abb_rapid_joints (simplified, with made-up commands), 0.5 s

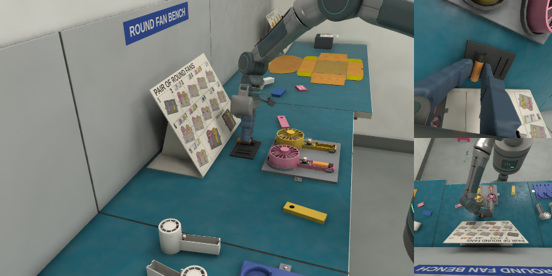R joints 23 72 61 18 58 -42, 670 -202 29, -4 30 -95, -13 94 30, 22. Torso joints 256. Base. Camera 260 798 594, 43 -77 -46, -88 -47 -3
MoveAbsJ [23.0,71.6,60.7,17.8,57.6,-42.0], v10, fine, tool0;
g_MoveTo 22.3;
Set_torso [255.7];
Set_base [0.0,0.0,0.0];

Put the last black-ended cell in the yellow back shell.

MoveAbsJ [23.0,72.3,60.2,18.0,57.4,-42.1], v20, fine, tool0;
g_MoveTo 15.3;
Set_base [0.1,0.2,0.0];
